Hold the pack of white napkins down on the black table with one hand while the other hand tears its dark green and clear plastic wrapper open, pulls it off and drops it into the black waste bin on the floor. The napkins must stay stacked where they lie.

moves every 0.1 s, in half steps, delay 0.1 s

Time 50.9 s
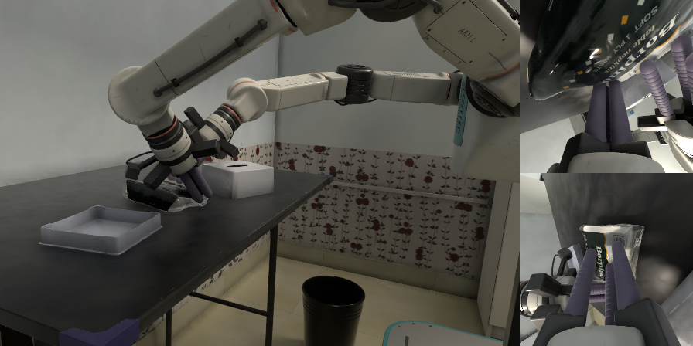C511 R453540442441566454473538588030e565483532 L472548435531577556449464578008e534457369

R489514509 L493546491480468478500
R489514511 L495546490480468478500
R489514509 L495546490482468480500
R491514509 L495546488482468480500e491508509
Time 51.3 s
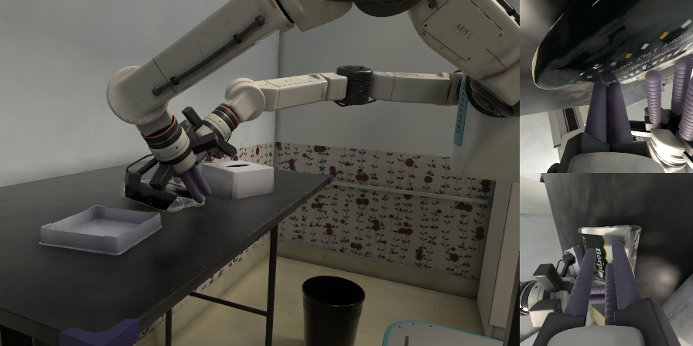C511 R451540443441566453473538588030e565484532 L472548436531577556430479568008e534456372

R491514509 L495546488482470480500e490516505
L495546488484480486500e492518503
hold
L499546488
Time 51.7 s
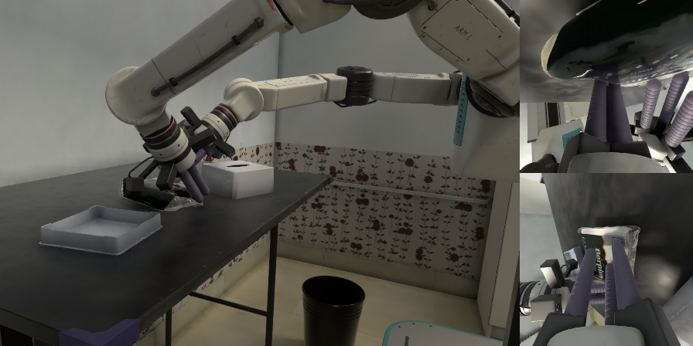C511 R451540443441566454473538588030e565484531 L471549436531577556420489560008e533457371

R497514506
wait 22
L499548488
hold
L499550488492496497500
R495514507 L497550488487488491500
R493514507 L495550488484478486500
R491514509 L495552488482476484500
